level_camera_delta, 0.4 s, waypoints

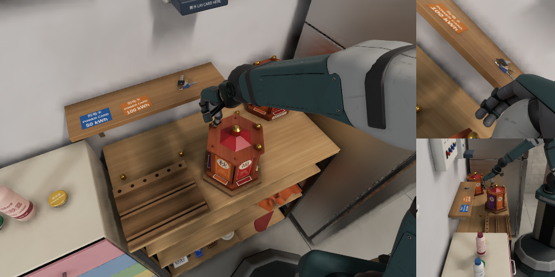R 4 513 459, 0 100 1, -47 -1 88, 26, tips 15 26 124, 24 67 125, 7 67 125. Base. Camera 730, -1 80 60, 100 1 0

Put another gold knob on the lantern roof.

R452520497496491498501t500500500i501501500m500500500 B500500500
